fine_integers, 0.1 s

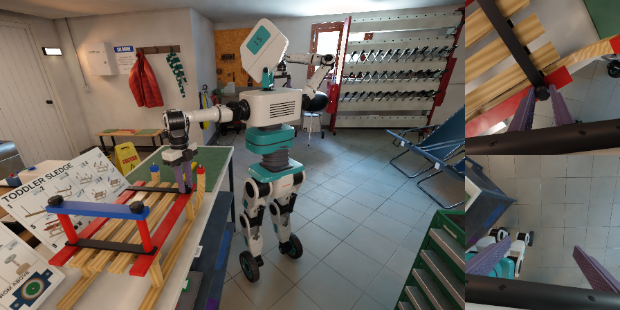R 320 -300 367, 0 0 -100, 0 -100 0, 128. L -243 602 174, 0 0 -100, 50 -86 0, 29. Base. Camera -947 746 602, 82 -41 -40, -46 -89 -4
32044,-29996,36660,-31406,0,-1,12800,-24337,60196,17392,-30322,-8202,-31,2872,0,0,0

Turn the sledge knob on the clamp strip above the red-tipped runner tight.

32068,-29978,36656,-31408,0,3,12800,-24275,60263,17414,-31117,-4310,-32,2081,0,0,-3
